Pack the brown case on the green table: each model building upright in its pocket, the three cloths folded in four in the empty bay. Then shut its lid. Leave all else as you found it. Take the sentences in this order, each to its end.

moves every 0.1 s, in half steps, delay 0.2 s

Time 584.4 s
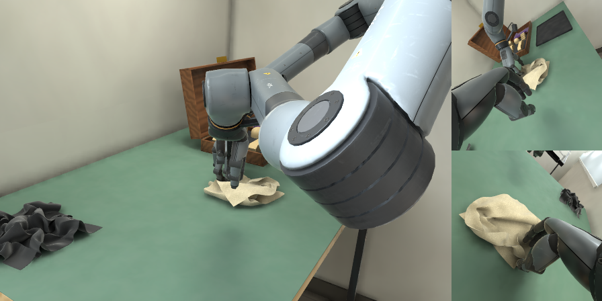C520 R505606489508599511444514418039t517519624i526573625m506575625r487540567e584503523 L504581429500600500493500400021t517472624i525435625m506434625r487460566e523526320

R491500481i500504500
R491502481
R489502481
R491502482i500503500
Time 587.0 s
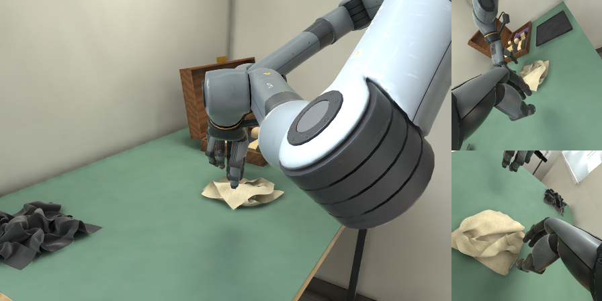C520 R501593487506600508431510429040t517519624i526575625m506575625r487540567e587497526 L504581429500600500493500400021t517472624i525435625m506434625r487460566e523526320

R501482521498516504500
R501482521498516504500e520486509
R501482521496516505500e520486509
R501482521496516505500
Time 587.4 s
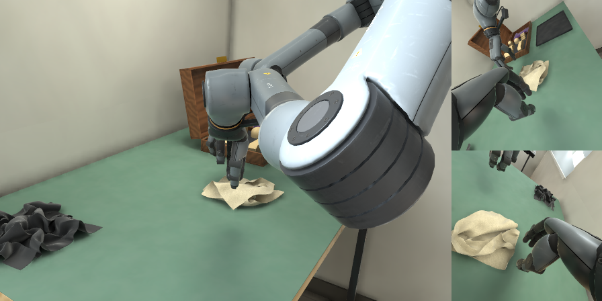C520 R502589491504600505422506438040t517519624i526575625m506575625r487540567e592495528 L504581430500600500493500400021t517472624i525435625m506434625r487460566e523526320

R501484521496516503500
R502484519498514504500
R501486516498512504500
R501492512499510502500
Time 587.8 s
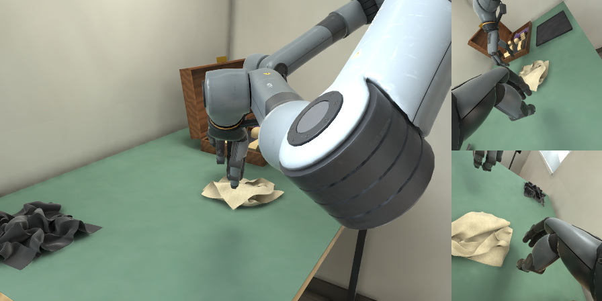C520 R502585495502600502415502447040t517519624i526575625m506575625r487540567e596493530 L504581430500600500493500400021t517472624i525435625m506434625r487460566e523526320

R501494507499506502500
hold
hold
hold
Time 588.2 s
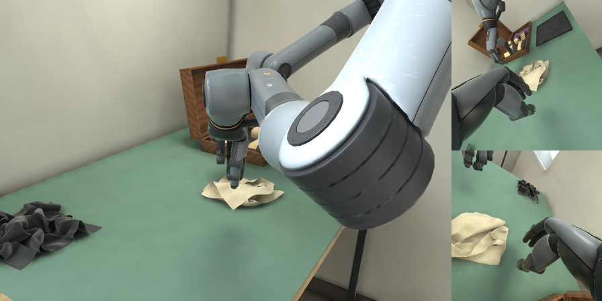C520 R502583498500600501412500453040t517519624i526575625m506575625r487540567e600493531 L504581429500600500493500400021t517472624i525435625m506434625r487460566e523526320

R502498505500502500500 L500502509500502500500t500504500i500496500m500497500
R503494512500504500500 L501502522502504501500
R503490521500504500500 L503504537500508500500m500497500
R506490529498506499500 L504506548500510500500t500501500
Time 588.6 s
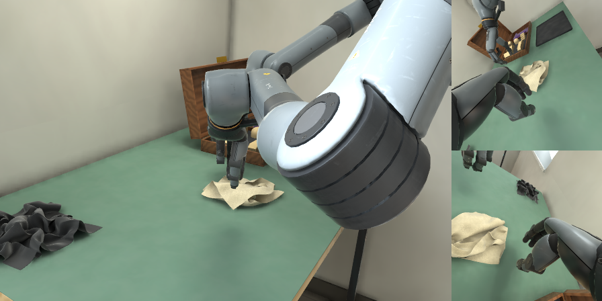C520 R502583499500600501412500453040t517519624i526575625m506575625r487540567e600493531 L504581431500600500492500400024t517474624i525433625m506433625r487460566e523527321

R506488534498508499500 L504508557500510500500
R506486534500506500500 L502508561500512500500
R506486534500506500500 L503508559500512500500
R506486534500508500500 L503508559502512501500
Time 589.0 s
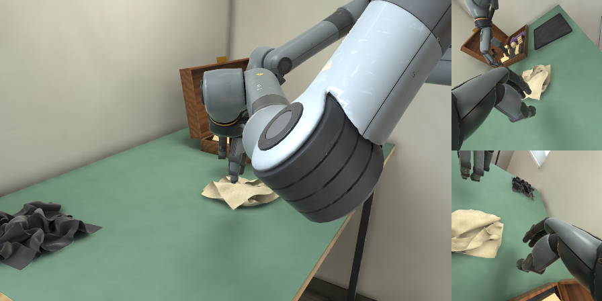C520 R503580505500600500409500458040t517519624i526575625m506575625r487540567e603490532 L504582442500600499485500401028t517476624i525431625m506431625r487460566e518531330

R506484534500508500500 L501512558502512501500
R506484534500508500500 L500518555500510500500
R504486533500506500500 L498524552499510502500
R504486533500506500500 L494528550499510502500
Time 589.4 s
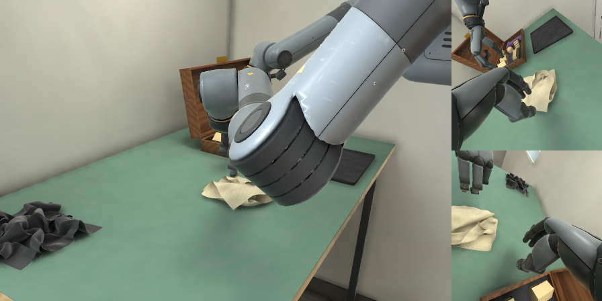C520 R505577512500600500407500463040t517519624i526575625m506575625r487540567e606488532 L505585455500600500476500403028t517476624i525431625m506431625r487460566e513534343

R504484533500508500500 L495530548500510500500
R504486529500508500500 L495530544500508500500
R503490521500506500500 L495522533499506502500
R502492514 L499514522499504502500
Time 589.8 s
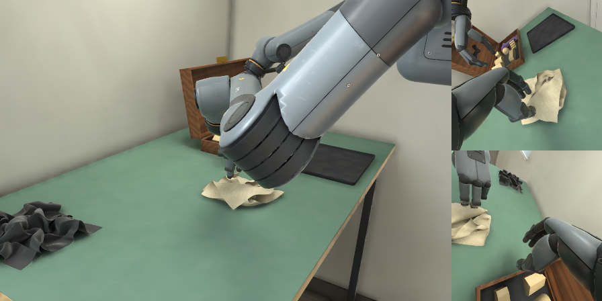C520 R506574520500600500405500468040t517519624i526575625m506575625r487540567e608485533 L504592466500600498468498405028t517476624i525431625m506431625r487460566e511535356

R501494507 L499508511
R501498503
hold
hold
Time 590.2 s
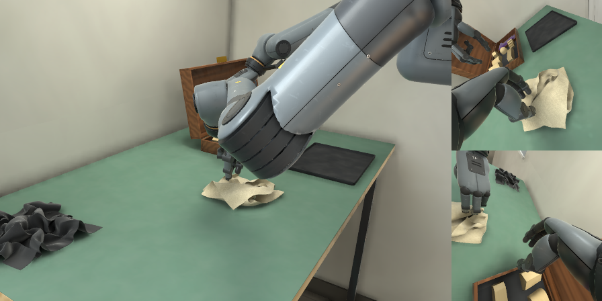C520 R506573522500600500405500469040t517519624i526575625m506575625r487540567e609484533 L503594470499600498466497406028t517476624i525431625m506431625r487460566e510536363

L503502504500502500500
L507504508500504500500
L514508513500504500500
L517512517497506501500
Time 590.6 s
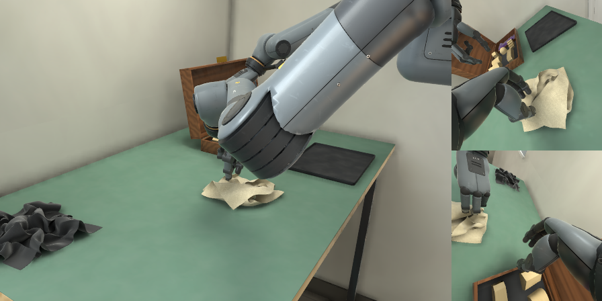C520 R506573522500600500405500469040t517519624i526575625m506575625r487540567e609484533 L503595470499600498465498406028t517476624i525431625m506431625r487460566e510536363

L517514519497506501500
L516514518499506502500
L513516515499506502500
L510518511
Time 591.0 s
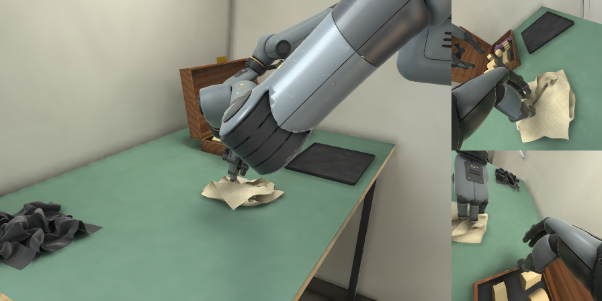C520 R506573522500600500405500469040t517519624i526575625m506575625r487540567e609484533 L507597474499600496461496408028t517476624i525431625m506431625r487460566e511536367

L506522507
L505524504500500500500
L504522502
L500516500
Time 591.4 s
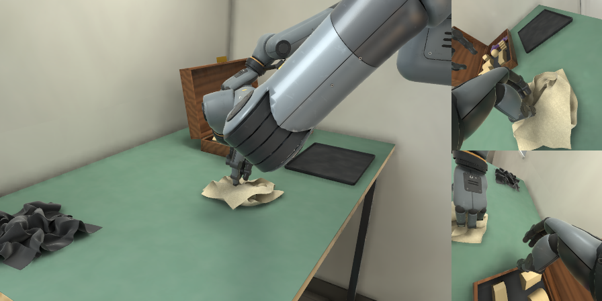C520 R506573522500600500405500469040t517519624i526575625m506575625r487540567e609484533 L508602476498600496459495409028t517476624i525431625m506431625r487460566e512537371

L500508500
hold
hold
hold
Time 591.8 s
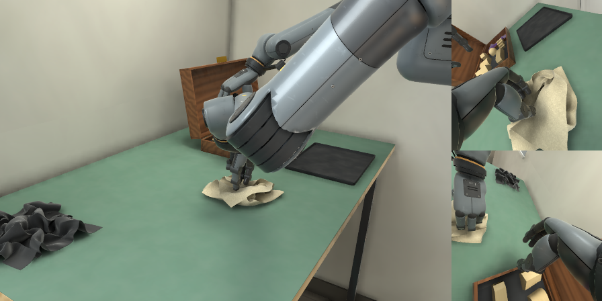C520 R506573522500600500405500469040t517519624i526575625m506575625r487540567e609484533 L509605476498600496459495409028t517476624i525431625m506431625r487460566e513537372

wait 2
L500502500
L500504500
hold
L501502498
L501502498
L500504500
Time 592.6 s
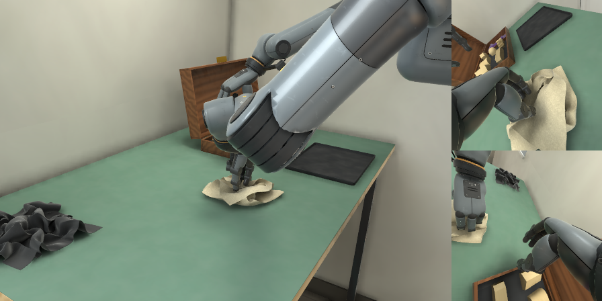C520 R506573522500600500405500469040t517519624i526575625m506575625r487540567e609484533 L509605476498600496459495409028t517476624i525431625m506431625r487460566e513537372

hold
L500502500
hold
hold
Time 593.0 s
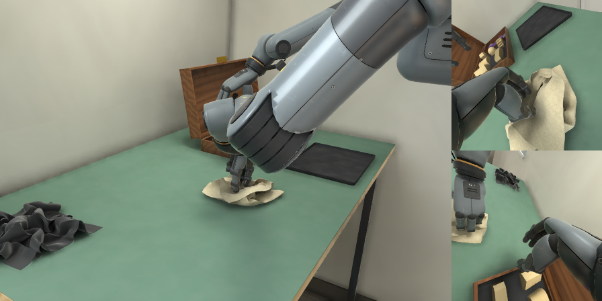C520 R506573522500600500405500469040t517519624i526575625m506575625r487540567e609484533 L509606476498600496459495409028t517476624i525431625m506431625r487460566e513538372

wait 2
L500502500
hold
L500502500
L500502500
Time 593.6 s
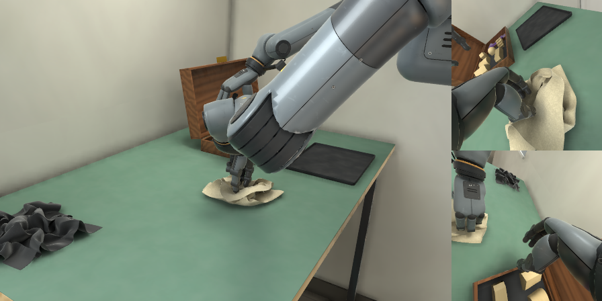C520 R506573522500600500405500469040t517519624i526575625m506575625r487540567e609484533 L509606476498600496459495409028t517476624i525431625m506431625r487460566e513538372

L500504500i500499500
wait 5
Lt500495500i500504500m500505500
L499502497
Lt500495500i500504500m500505500
L498502495t500496500i500505500m500505500
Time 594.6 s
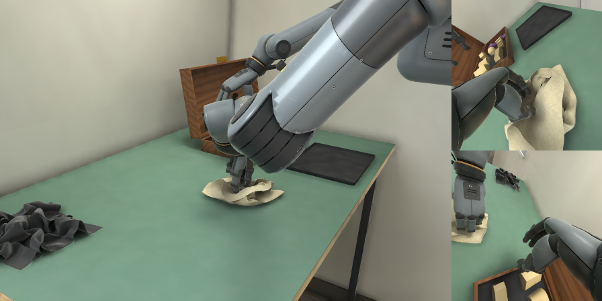C520 R506573522500600500405500469040t517519624i526575625m506575625r487540567e609484533 L509607476498600496459496409026t517475624i525432624m506432625r487460566e513538373

L496502494t500496500m500505500
L496502494t500496500i500505500m500505500
L498502495t500496500i500505500m500505500
L498502495t500496500i500505500m500505500
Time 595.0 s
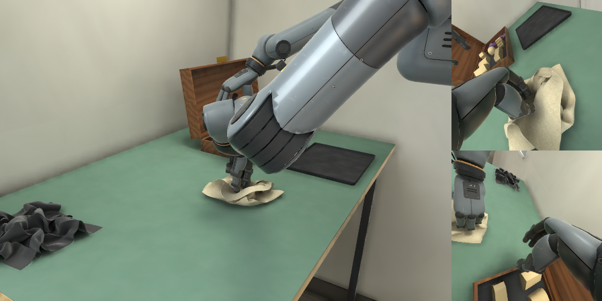C520 R506573522500600500405500469040t517519624i526575625m506575625r487540567e609484533 L508607476498600496459496409014t517469624i525437625m506439625r487460566e513538372

Lt500496500i500505500m500505500
L499502497t500496500i499506500m500506500
L499502497t500495500i499506500m500506500
Lt500495500i499507500m500506500
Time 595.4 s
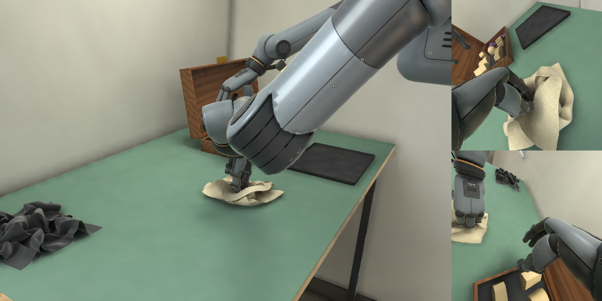C520 R506573522500600500405500469040t517519624i526575625m506575625r487540567e609484533 L508607475498600496459496409004t517464624i524442625m506445625r487460566e513538371

L499504497t500494500i499507499
Lt500493499m500504499
L499504497t501490497i499506498m500506497
Lt502479492i499511496m500511494r500500498
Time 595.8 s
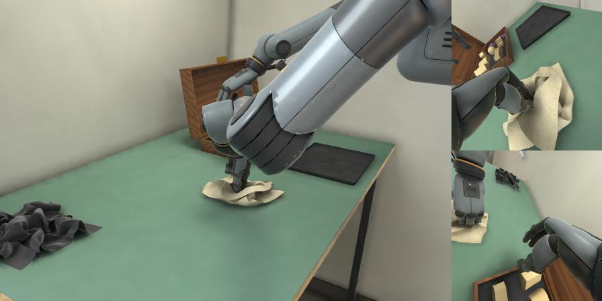C520 R506573522500600500405500469040t517519624i526575625m506575625r487540567e609484533 L508607475498600496459496409000t517463625i524447626m506449626r487460566e513538371

L499502497t504470486i499516493m500516491r500500497
Lt504469485i499516493m500516491
Lm500515491r500500497
Lt504471486r500500497
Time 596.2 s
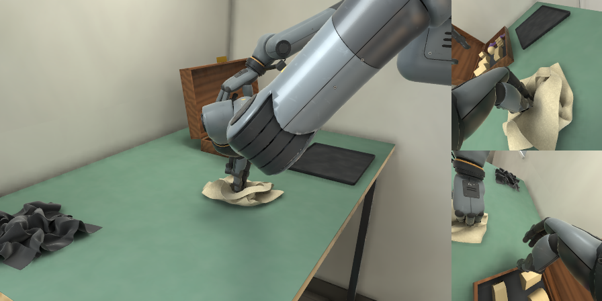C520 R506573522500600500405500469040t517519624i526575625m506575625r487540567e609484533 L508607474498600496459495409000t517459624i524452624m506451625r487459565e513538371

hold
Lr500500497
L500498500
L499494502r500499497
